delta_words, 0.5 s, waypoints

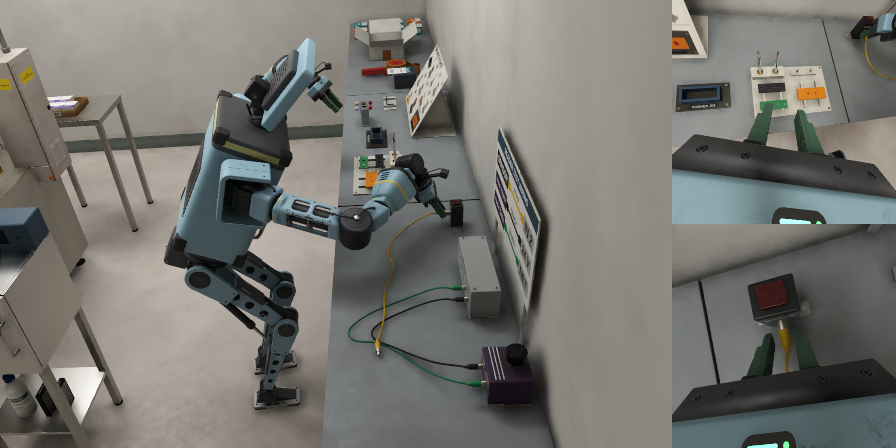R 257 1108 1636, 50 87 -2, -5 1 -100, 28. L -73 909 2097, 64 74 -23, -35 0 -94, 32. Base. Camera 1163, -5 57 82, 100 9 0

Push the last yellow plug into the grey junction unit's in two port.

R left 13 up 21 near 2 cw 1 open 4 L right 0 B500500500
